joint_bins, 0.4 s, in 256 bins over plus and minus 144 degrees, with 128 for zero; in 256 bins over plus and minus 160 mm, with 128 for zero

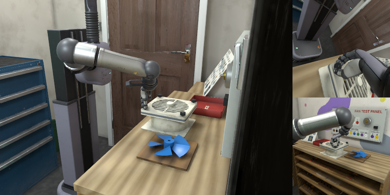R joints 124 55 47 96 -34 -76 -98, 426 -173 109, 0 0 -100, -50 87 0, 14, tips 13 26 104, 21 52 105, 5 53 105, -8 36 47. Torso joints 700. Base. Camera 803 -1007 463, -38 86 -33, 91 41 0

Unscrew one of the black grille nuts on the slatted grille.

124 119 132 123 122 113 103 0 128 128 128 128 128 128 128 128 128 128 128 128 129 128 128 128
